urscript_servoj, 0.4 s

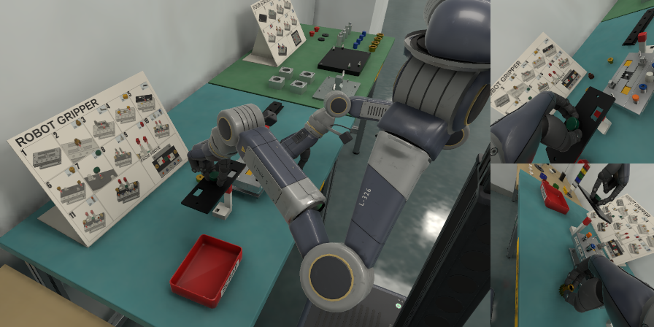R joints -11 -12 -7 108 18 -61 -36, 360 -41 31, 6 0 -100, 66 75 4, 7, tips 16 35 124, 24 57 125, 6 58 125, -10 39 60, -21 40 55. L joints 68 43 -83 108 41 -71 7, 474 195 151, 0 0 -100, -92 39 0, 18, tips 16 -30 124, 24 -62 125, 6 -62 125, -10 -43 56, -22 -42 51. Torso joints 674. Base. Camera 125 748 701, 35 -71 -62, -90 -44 1
servoj([-0.1959, -0.2138, -0.1243, 1.8803, 0.3136, -1.0604, -0.6212]) # right
rq_move(235) # right
set_thumb([0.016, 0.035, 0.124]) # right
set_index([0.024, 0.057, 0.125]) # right
set_middle([0.006, 0.058, 0.125]) # right
set_ring([-0.010, 0.039, 0.060]) # right
set_little([-0.021, 0.040, 0.055]) # right
servoj([1.1891, 0.7581, -1.4568, 1.8919, 0.7202, -1.2367, 0.1248]) # left
rq_move(208) # left
set_thumb([0.016, -0.030, 0.124]) # left
set_index([0.024, -0.062, 0.125]) # left
set_middle([0.006, -0.062, 0.125]) # left
set_ring([-0.010, -0.043, 0.056]) # left
set_little([-0.022, -0.042, 0.051]) # left
set_torso([0.674])
set_base([0.000, 0.000, 0.0000])

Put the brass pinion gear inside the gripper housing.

servoj([-0.1963, -0.2080, -0.1258, 1.9065, 0.3081, -1.0906, -0.6082]) # right
rq_move(255) # right
set_thumb([0.016, 0.044, 0.121]) # right
set_index([0.023, 0.051, 0.123]) # right
set_middle([0.006, 0.052, 0.123]) # right
set_ring([-0.010, 0.040, 0.058]) # right
set_little([-0.021, 0.040, 0.052]) # right
servoj([1.1890, 0.7586, -1.4560, 1.8932, 0.7208, -1.2379, 0.1254]) # left
rq_move(247) # left
set_thumb([0.015, -0.049, 0.118]) # left
set_index([0.022, -0.054, 0.122]) # left
set_middle([0.006, -0.051, 0.121]) # left
set_ring([-0.010, -0.044, 0.056]) # left
set_little([-0.021, -0.042, 0.051]) # left
set_base([0.000, 0.000, -0.0001])
